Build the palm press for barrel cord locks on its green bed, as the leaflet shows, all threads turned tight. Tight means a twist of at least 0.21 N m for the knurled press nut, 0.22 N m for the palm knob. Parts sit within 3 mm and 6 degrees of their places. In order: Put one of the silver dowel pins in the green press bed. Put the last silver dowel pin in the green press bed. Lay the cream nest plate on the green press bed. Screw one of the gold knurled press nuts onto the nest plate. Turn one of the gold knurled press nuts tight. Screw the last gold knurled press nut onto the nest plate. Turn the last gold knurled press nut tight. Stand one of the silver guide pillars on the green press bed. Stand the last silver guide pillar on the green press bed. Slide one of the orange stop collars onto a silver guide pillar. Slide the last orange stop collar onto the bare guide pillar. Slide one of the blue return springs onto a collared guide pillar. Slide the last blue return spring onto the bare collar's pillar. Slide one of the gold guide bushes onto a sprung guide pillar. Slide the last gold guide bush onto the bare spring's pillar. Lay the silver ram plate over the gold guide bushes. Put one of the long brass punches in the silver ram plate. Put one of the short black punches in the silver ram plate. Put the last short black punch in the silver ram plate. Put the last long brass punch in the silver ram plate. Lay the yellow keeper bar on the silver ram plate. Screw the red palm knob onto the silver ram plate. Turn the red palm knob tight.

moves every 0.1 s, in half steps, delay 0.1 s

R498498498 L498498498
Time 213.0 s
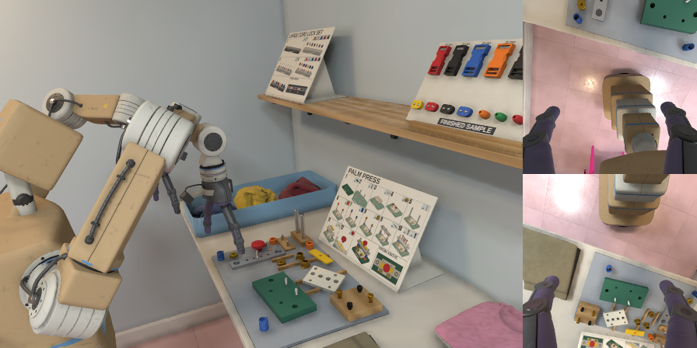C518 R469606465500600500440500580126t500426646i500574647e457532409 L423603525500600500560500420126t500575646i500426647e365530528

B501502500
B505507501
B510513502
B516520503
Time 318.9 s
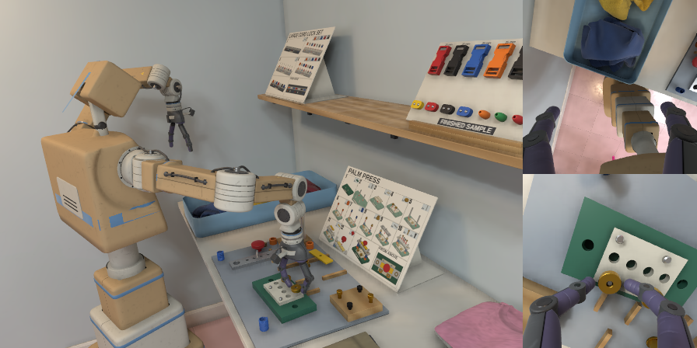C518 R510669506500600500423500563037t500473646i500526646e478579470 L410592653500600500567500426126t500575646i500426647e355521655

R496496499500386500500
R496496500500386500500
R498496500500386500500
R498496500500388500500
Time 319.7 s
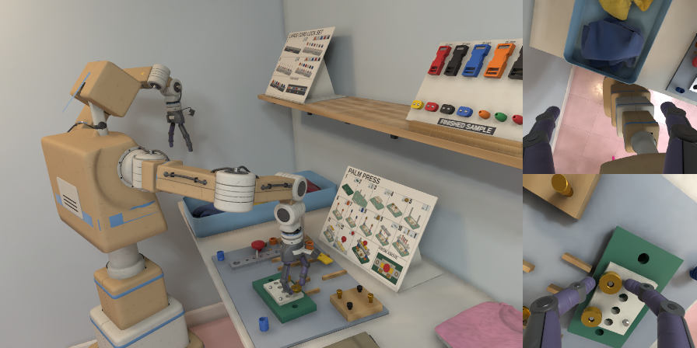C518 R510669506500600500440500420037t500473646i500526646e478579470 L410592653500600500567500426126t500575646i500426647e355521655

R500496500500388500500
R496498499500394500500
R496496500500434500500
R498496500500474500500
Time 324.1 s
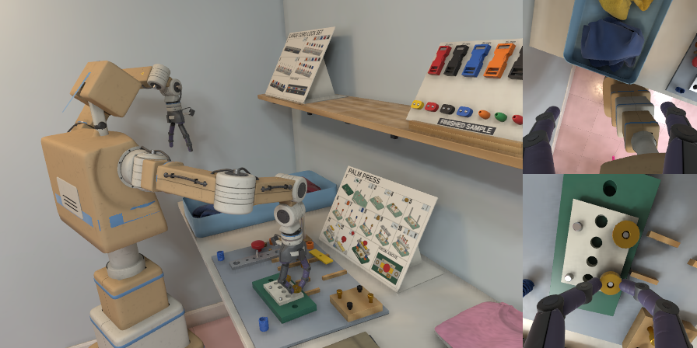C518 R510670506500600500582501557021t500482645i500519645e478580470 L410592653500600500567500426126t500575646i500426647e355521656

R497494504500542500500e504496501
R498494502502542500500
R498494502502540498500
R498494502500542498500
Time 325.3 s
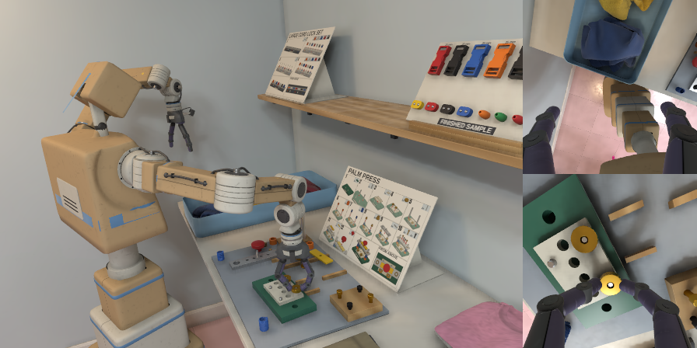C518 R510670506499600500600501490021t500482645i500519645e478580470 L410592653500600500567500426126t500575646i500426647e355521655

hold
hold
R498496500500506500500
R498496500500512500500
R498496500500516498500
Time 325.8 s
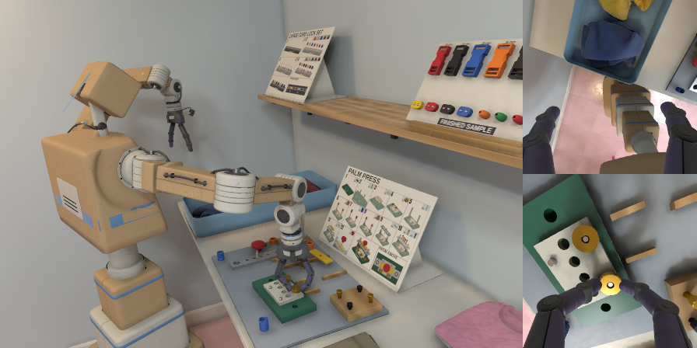C518 R510670506499600500600501491021t500482645i500519645e478580470 L410592653500600500567500426126t500575646i500426647e355521655

R498496500500516498500
R498496500500516500500
R498496500500516500500
hold
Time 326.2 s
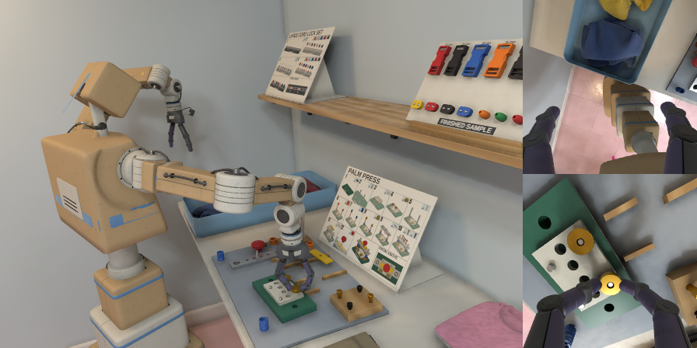C518 R510670506500600500598500482021t500482645i500519645e478580470 L410592653500600500567500426126t500575646i500426647e355521655

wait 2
Rt500517493i500475489
Rt500499500i500499500
Rt500498500i500502500
Rt500496500i500504500
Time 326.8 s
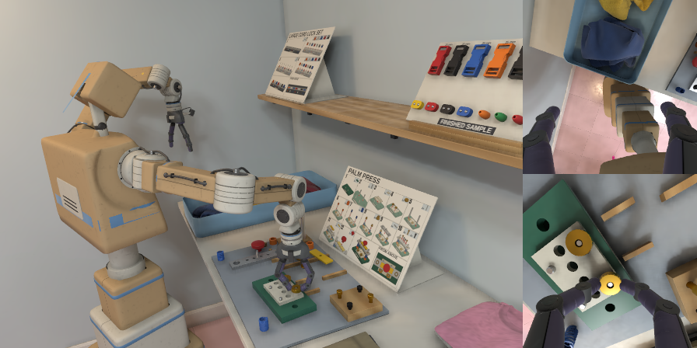C518 R510670506500600500598500479022t500481645i500520645e478580470 L410592653500600500567500426126t500575646i500426647e355521655

Rt500494500i500506500
R496496499500502500500t500493500i500507500
Ri500504501
Rt500498501
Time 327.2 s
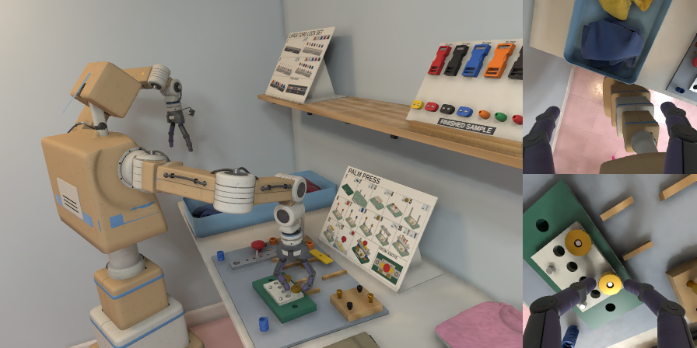C518 R510670506500600500598500478037t500473645i500526646e478580470 L410592653500600500567500426126t500575646i500426647e355521655

R498494500
R498486500
R498478500
R496474500
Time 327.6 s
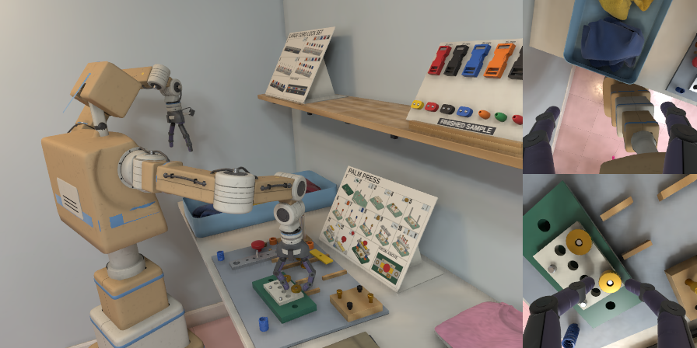C518 R510668506500600500598500478038t500472646i500527647e478579469 L410592653500600500567500426126t500575646i500426647e355521655

R496478500
hold
R498494500
hold
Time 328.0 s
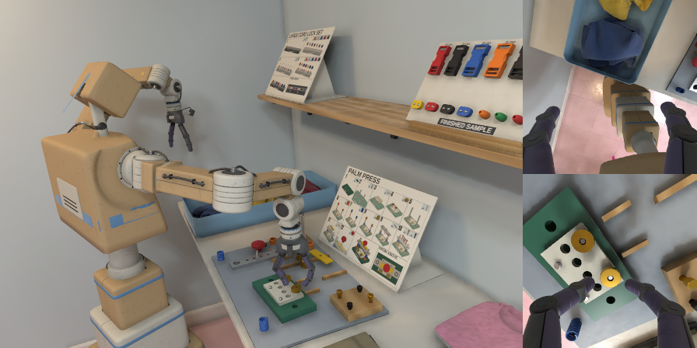C518 R510665506500600500597500478038t500472646i500527647e477579469 L410592653500600500567500426126t500575646i500426647e355521655

hold
L496496500
R496498500 L496492500
Re505490505 L496486499e506492501
Re505482507 L496480499e506484503
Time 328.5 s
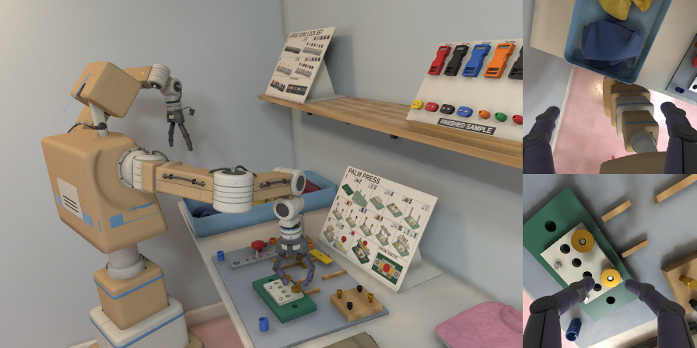C518 R510666506500600500598500478038t500472646i500527647e477579469 L410591654500600500567500426126t500575646i500426647e355521655

Re507478509 L496474500e506478503
Re505480509 L496470500e508476499
R498498500e507476511 L496462500e508470499
Re507472511 L496460499e508466499
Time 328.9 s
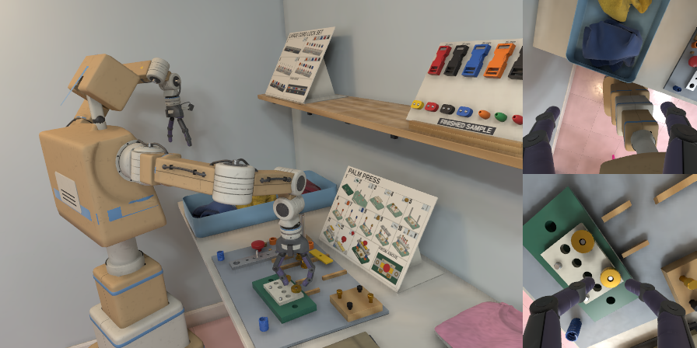C518 R510666506500600500598500478038t500472646i500527647e478574470 L410585653500600500567500426126t500575646i500426647e355517656

Re508472513 L498458500e506462499
Re508470513 L496456500e506460497
Re508472515 L496454500e505458495
Re508474515 L496454499e505460495
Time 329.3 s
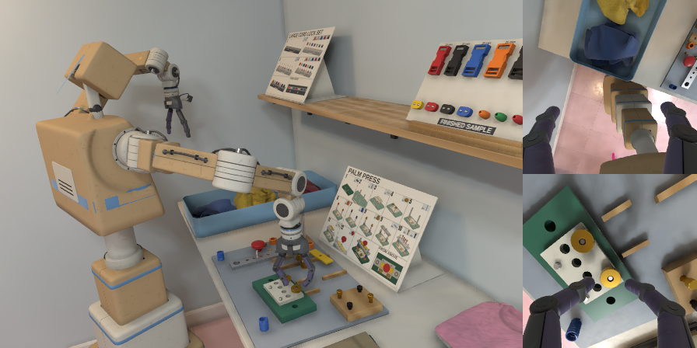C518 R510666506499600500597500478038t500472646i500527647e479568472 L410578654500600500567500426126t500575646i500426647e355508656

Re506476515 L496456499e505460495
Re506476515 L496460499e506460497
Re506478515 L496464500e506464499
R496494500e506480515 L496466500e506468499
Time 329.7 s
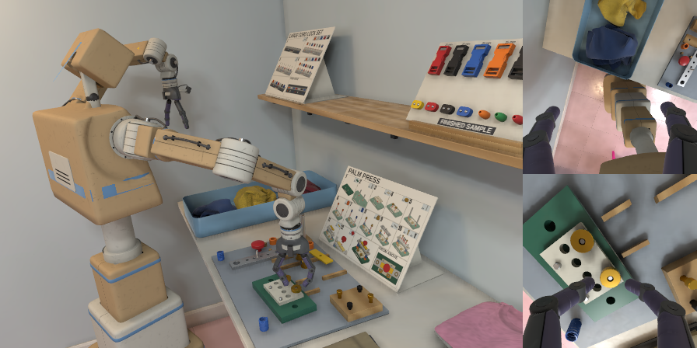C518 R510666506499600500597500478038t500472646i500527647e480563475 L410569653500600500567500426126t500575646i500426647e355500655

R498494500e506484513 L496470500e506474497
Re503490510 L496476500e505480495
L496482500e505486495
Le506492497
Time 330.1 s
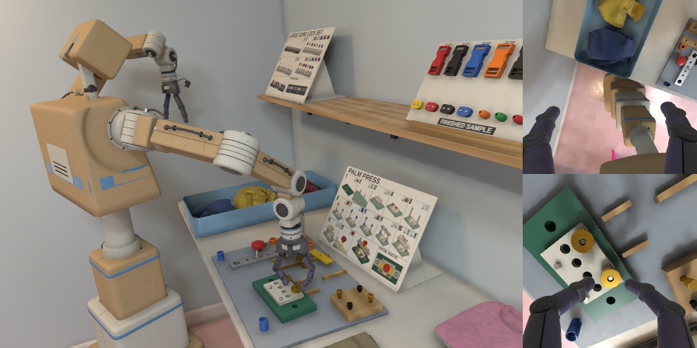C518 R510666506499600500598500478038t500472646i500527647e481559477 L410563654500600500567500426126t500575646i500426647e355494656

hold
hold
hold
R496486500500492500500 L496496499
R496480500500484500500
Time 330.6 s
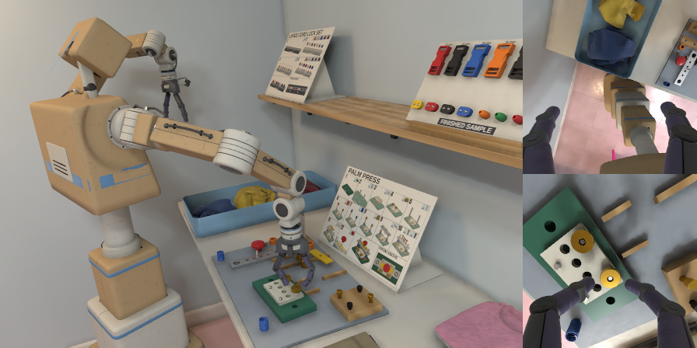C518 R510666506500600500598500478038t500472646i500527647e481559477 L410562654500600500567500426126t500575646i500426647e355493656

R498476500500480500500
R498476500500480500500
R498482500
R496492500500496500500
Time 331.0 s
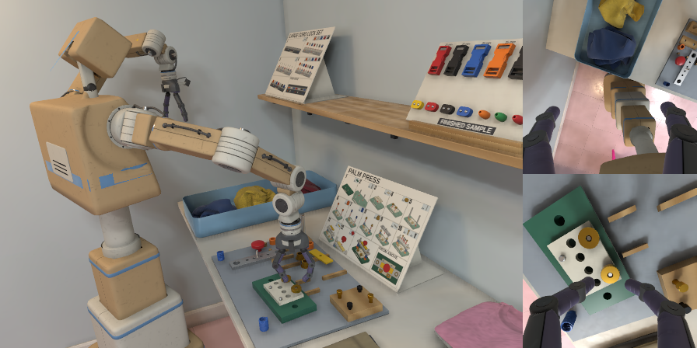C518 R510662506500600500599500489038t500472646i500527647e481557476 L410562653500600500567500426126t500575646i500426647e355493655

hold
hold
B500500501
B499501509
B498502523
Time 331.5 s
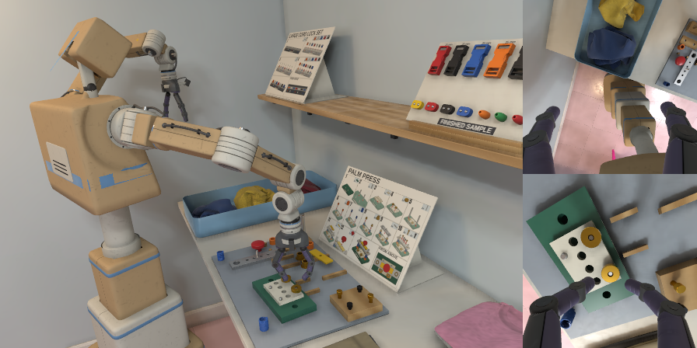C518 R510661506500600500600500492038t500472646i500527647e481557476 L410562653500600500567500426126t500575646i500426647e355493655

B498504540
B497505555
B496506564
B495506569
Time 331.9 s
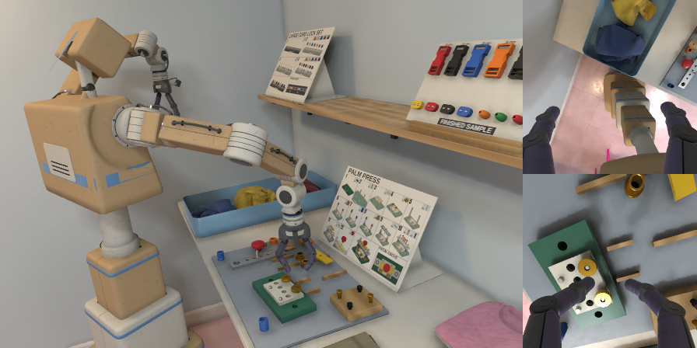C518 R513661522500600500600500503038t500472646i500527647e487557489 L399562658500600500574500433126t500575646i500426647e344493654

B495506571
B495506568
B496506559
R498496498 B497505546
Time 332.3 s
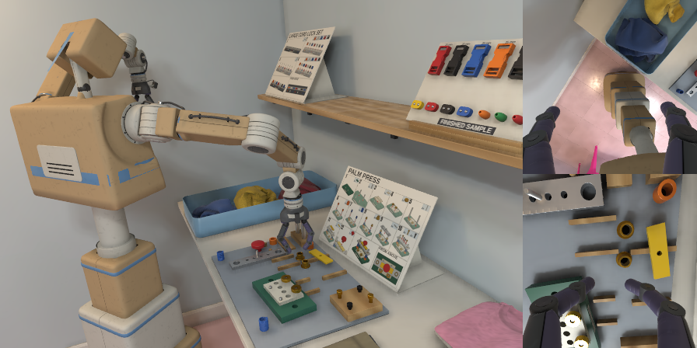C518 R515661548500600500598500520038t500472646i500527647e496557514 L379562662500600500585500447126t500575646i500426647e323493648

B498503530
B499501513
hold
hold
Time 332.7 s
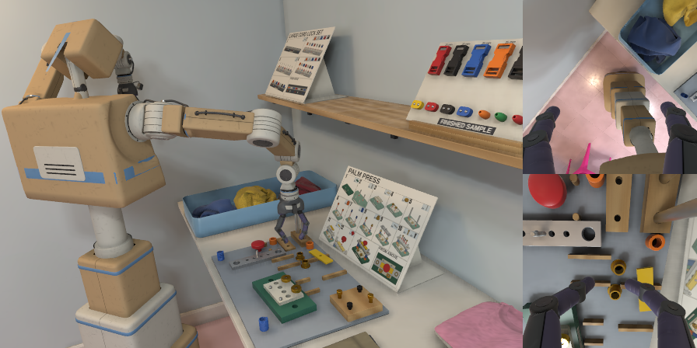C518 R513661566500600500595500531038t500472646i500527647e498557527 L365562663500600500590500457126t500575646i500426647e313493644

hold
hold
R499488506500484500500t500506500i500495500
R503480512500468500500
